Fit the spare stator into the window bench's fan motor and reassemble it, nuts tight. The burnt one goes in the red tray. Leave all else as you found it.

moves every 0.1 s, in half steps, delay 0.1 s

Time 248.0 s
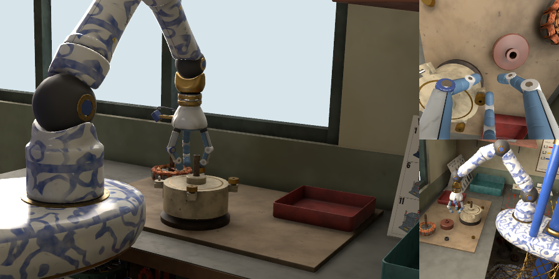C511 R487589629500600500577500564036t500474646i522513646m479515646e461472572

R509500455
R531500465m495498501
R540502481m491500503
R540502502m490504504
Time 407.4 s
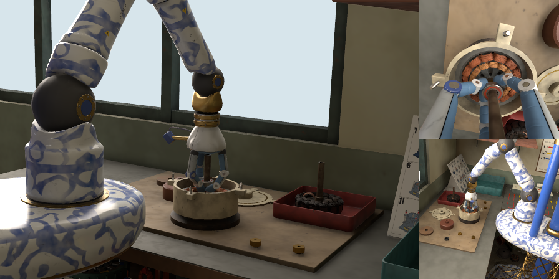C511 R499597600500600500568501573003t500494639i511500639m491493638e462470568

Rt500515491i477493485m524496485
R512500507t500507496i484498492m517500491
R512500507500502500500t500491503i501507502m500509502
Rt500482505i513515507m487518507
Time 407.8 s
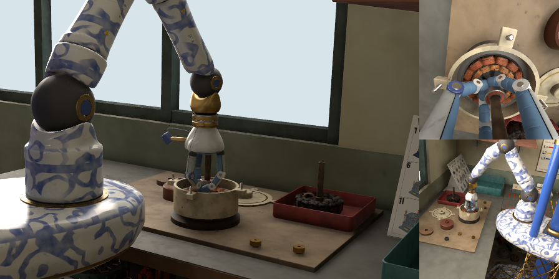C511 R499597600500600500568501573004t500493640i510498639m490492639e462470568

R511500506501502498500t500481505i515517507m485519507
R506490506501502498500t500483505i514519506m487518506
R503482504t500487504i511516505m490514505
R501470503t500489503i508510503m495511503
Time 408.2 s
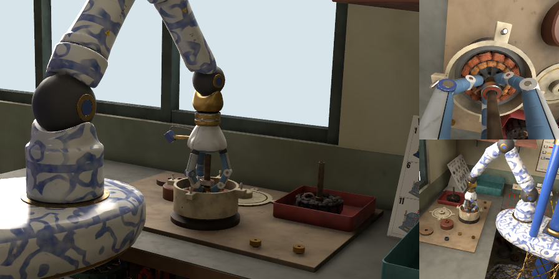C511 R500595601500600500569500572038t500474645i525514646m476510646e462469567

R499462502t500498501i500499500m500503500
R499464502t500502500i496495499m503499499
R501470503t500504500
R502484501i497497499
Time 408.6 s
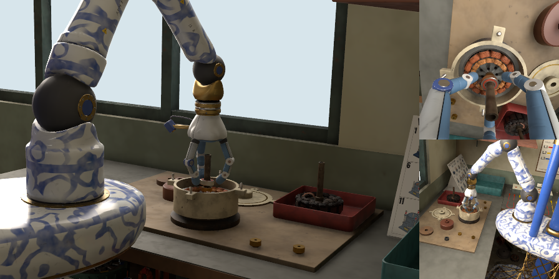C511 R500588601500600500569500572044t500470647i527516647m475515647e459466563

R500494500t500501500
hold
hold
Rt500504500i498499500m502498500
R500500500500498500500t500509500i493496500m507495500
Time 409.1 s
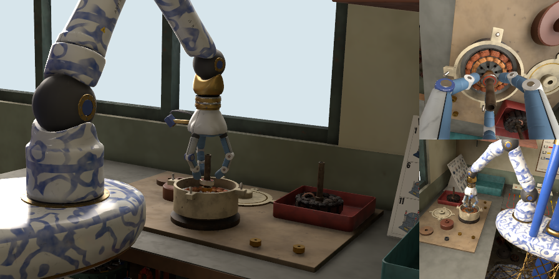C511 R500587601500600500569500572041t500472647i525514647m476515647e458466563

Rt500513500i490494500m510494500
R500500500500500500500t500506500i490494500m510494500
R500500500500502500500t500506500i495497500m505497500
Rt500502499i498499499m502499499
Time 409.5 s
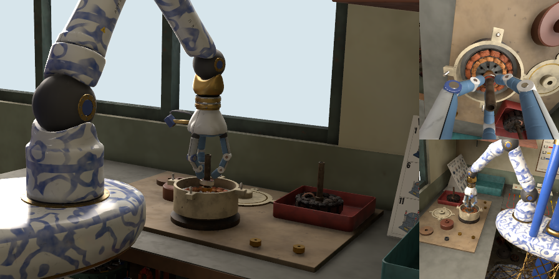C511 R500587601500600500569500572018t500483647i515508647m485508647e458466563

R500500500t500506498i496498497m505497497
hold
R500504500i496498498m506497497
R500510500t500501500i498499500m504498499
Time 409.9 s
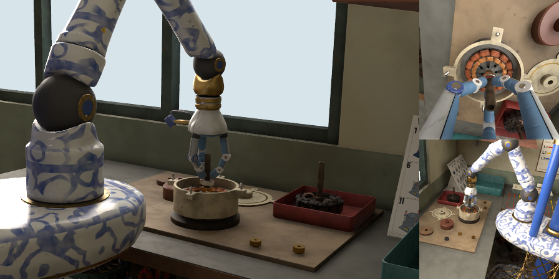C511 R500587601500600500569500572012t500488646i512507645m486508646e459466563

R500512500
R500512500t500502499
R500514500i497499499m504498498
R499518502i496498498m505498498
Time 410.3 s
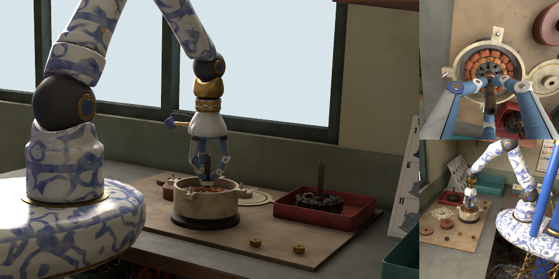C511 R500588601500600500569500572011t500488645i512507646m487507646e459467564

R499522502
R500524500i497499499
R500526500
R500526500
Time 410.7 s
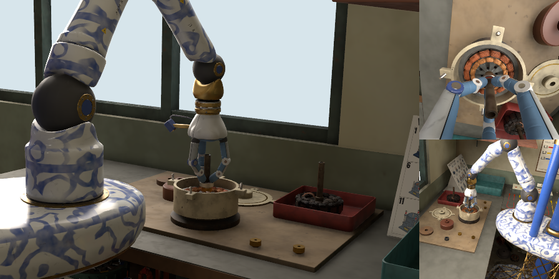C511 R500590601500600500569500572011t500488645i512506645m487507645e460467565

R499528502
R499532502
hold
hold
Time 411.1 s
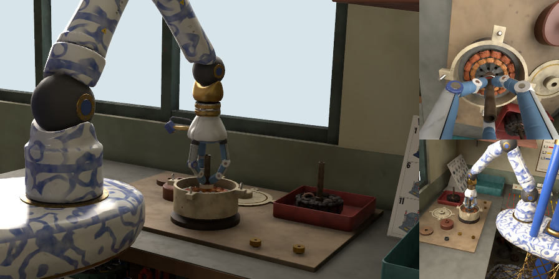C511 R500590601500600500569500572010t500488644i512506644m488507645e460468565

R501516503i498499500m503499500
R501502503499502502500t500501500i499500500m501499500
R501500503t500499500i501500500m499500500
R499500502500502500500t500499499i501501499m499501499
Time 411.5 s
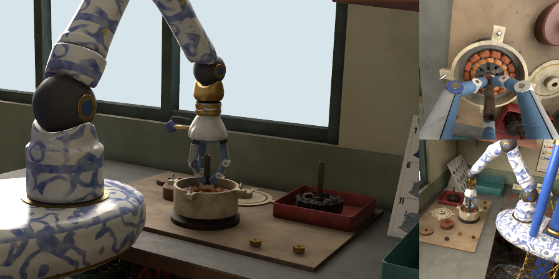C511 R500590601500600499570501571012t500487645i513506645m486507645e460468565

R499498502501502498500t500499500i501501500m499502500
R499490502t500498500i502502500m499502500
R500474500500502500500t500493500i505503501m495503500
R501456498t500486501i511507501m489507501
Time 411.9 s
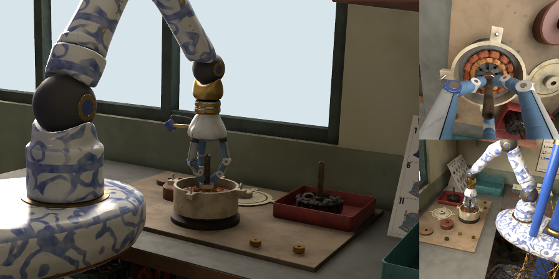C511 R500588601500600500571500570019t500483645i515508645m484509645e459466564

R501438498t500482501i516509501m485509501
R500428500t500485501i514508501m488508501
R503436504500498500500
R507450513i504503501m496502501
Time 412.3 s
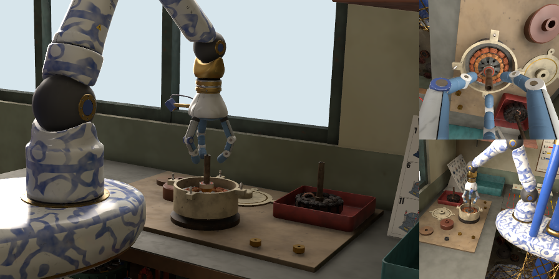C511 R500574602500600500571500571054t500465646i530517646m470518646e454462557

R518470530t500498500
R528488552m499500500
R540508572500498500500
R546522587
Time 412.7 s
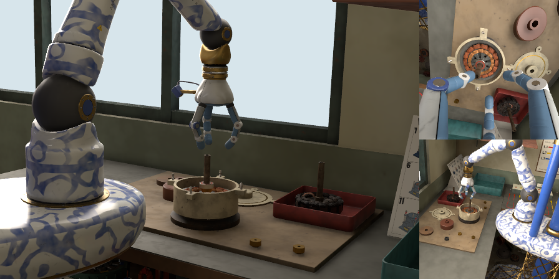C511 R506570612500600500570500571058t500463646i532518647m468518647e458466563

R548536591500498500500
R546546590502498501500e540568577
R548558586503498499500
R546564582
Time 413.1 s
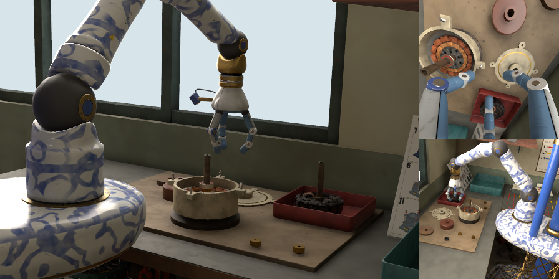C511 R516579630499600499569501572058t500463646i532519647m468518646e467480579

R542572578503498499500
R537576569503498499500
R530574553
R522570539
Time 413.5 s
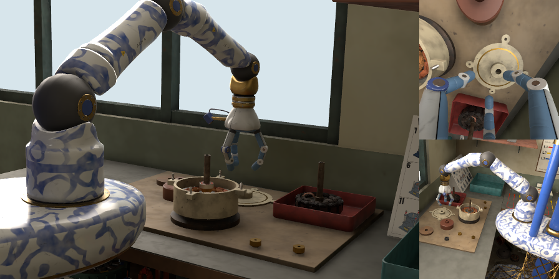C511 R524594645499600499568501573058t500463646i532519647m468518646e475499590

R512556523
R505540512
R503520504
R502508501
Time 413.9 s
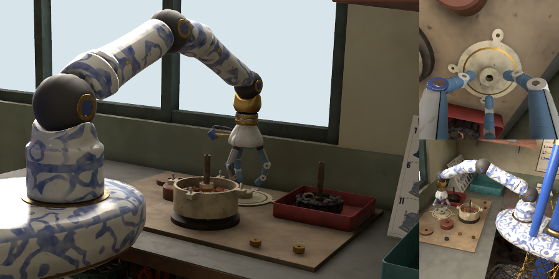C511 R526603648500600500568500573058t500463646i532519647m468518646e477507593

hold
hold
R500508500
R500518500
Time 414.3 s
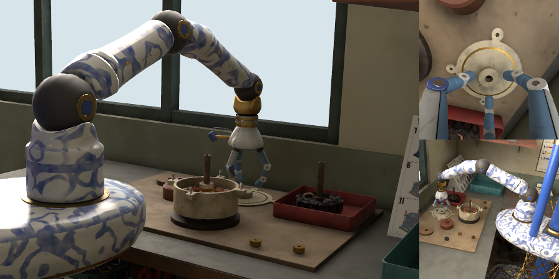C511 R526604648500600500568500573058t500463646i532519647m468518646e477507593

R500526500
R500528500
R500524500
R500518500
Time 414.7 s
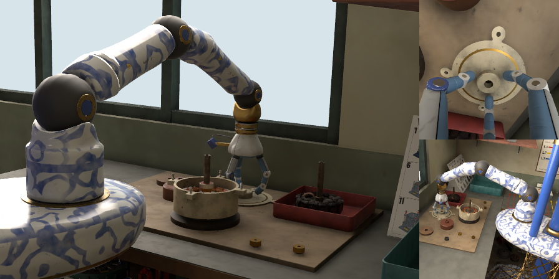C511 R526609648500600500568500573058t500463646i532519647m468518646e478510594

R501510498
hold
hold
R500502500
Rt500502500i497499500m502499500
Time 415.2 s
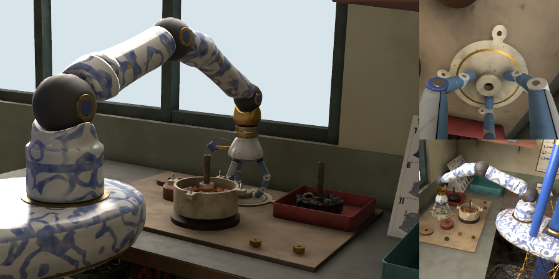C511 R526610648500600501568500573058t500463646i532518647m468518646e478511594

R500502500498498499500t500504500i495498500m504498500
hold
Rt500504500i496497500m504498500
Rt500504500i496497500m504498500
R499502497500502500500t500504500i496497500m504498500
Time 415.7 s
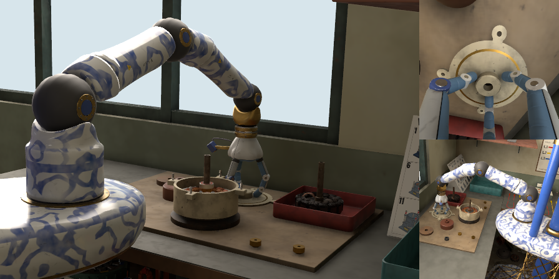C511 R526610648500600500568500574049t500468646i529516647m473516646e478511594

Rt500499500i496498500m504498500
Ri496498500m499500500
R500502500i499499500m499500500
Rt500511497i487493495m512492495
R500500500t500522492i475486487m525485487
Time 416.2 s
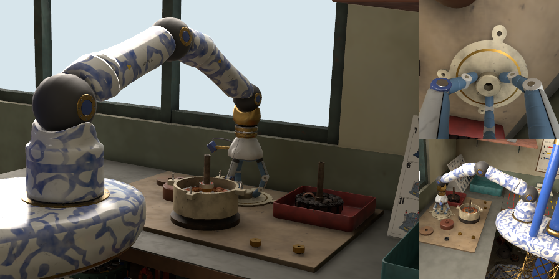C511 R526610648500600501568500573045t500468646i525514646m474515646e478511594

R500488500t500528488i467481479m534480479
R500472500
R501452498
R499440497m532482480
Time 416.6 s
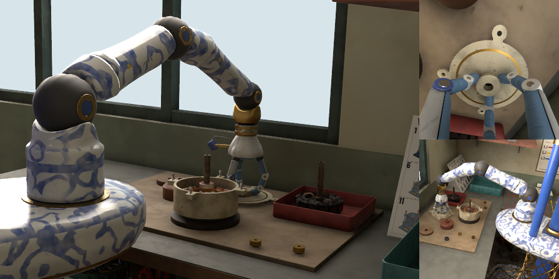C511 R526607648500600500568500573039t500471646i523513646m477514646e478508593

R500432500
R500432500
R500432500
R499428497
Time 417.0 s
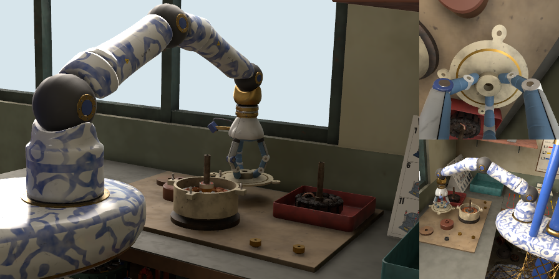C511 R526594648500600500568500573039t500471646i523513646m477514646e476501591

R494416490
R488408477
R478408458
R468420441
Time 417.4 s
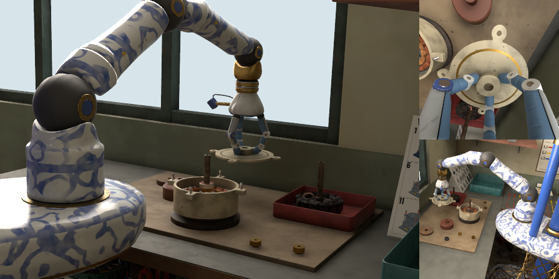C511 R524576645500600501568499573039t500471646i523513646m477514646e472489585

R459438425
R453456415
R448472407497498501500
R448484405
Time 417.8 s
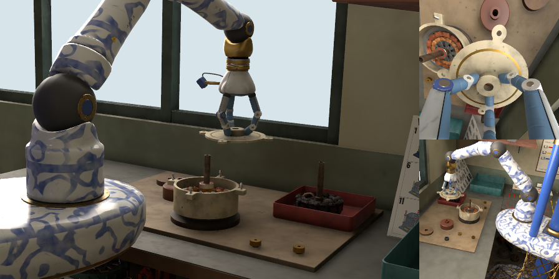C511 R516565629500600501568499573039t500471646i523513646m477514646e462472571

R449496406
R450506408
R457512421
R465518435
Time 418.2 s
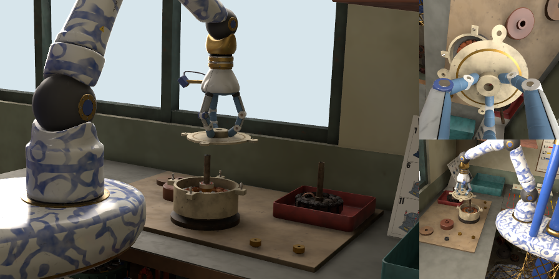C511 R505565609500600501568499574039t500471646i523513646m477514646e455462557

R477520455
R487518474
R494510490
hold
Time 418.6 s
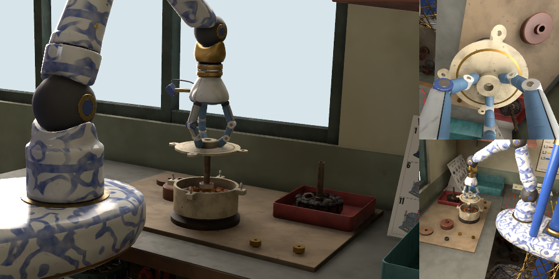C511 R500569601500600500568500574039t500471646i523513646m477514646e453461554

hold
hold
R502506501
R502514501500502500500
